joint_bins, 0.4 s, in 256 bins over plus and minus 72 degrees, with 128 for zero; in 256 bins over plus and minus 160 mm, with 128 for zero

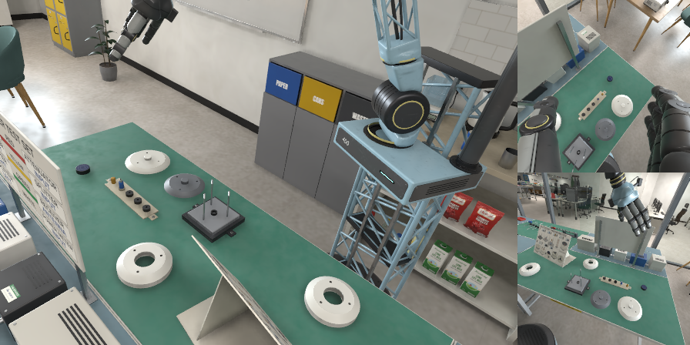R joints 20 19 -1 92 -9 36 99, 799 -309 527, 48 -28 -83, -43 -90 6, 152, tips 0 -92 176, 30 90 178, 0 90 178, -30 90 178. Torso joints 635. Base. Camera 904 725 826, -39 -72 -57, -91 40 12

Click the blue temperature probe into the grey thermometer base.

128 128 128 128 128 128 128 255 128 128 128 128 128 128 128 128 128 128 128 128 98 128 128 128
